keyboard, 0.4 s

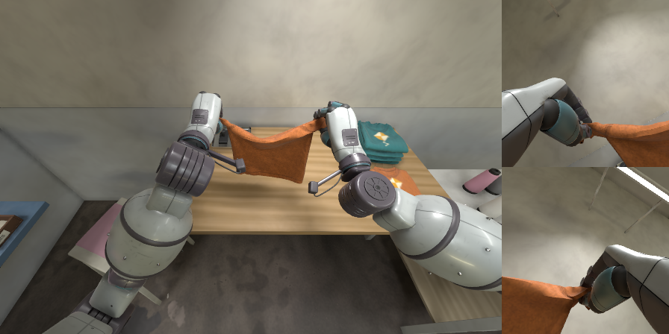R 201 321 478, -6 37 93, -3 -93 37, 0, tips 21 50 153, 31 63 155, 6 62 155. L -98 321 479, 0 64 77, 0 77 -64, 0, tips 21 -50 153, 29 -68 155, 5 -65 154. Base. Head 0 48. Camera 672, 0 74 67, 100 0 0

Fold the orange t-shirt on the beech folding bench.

L> a8
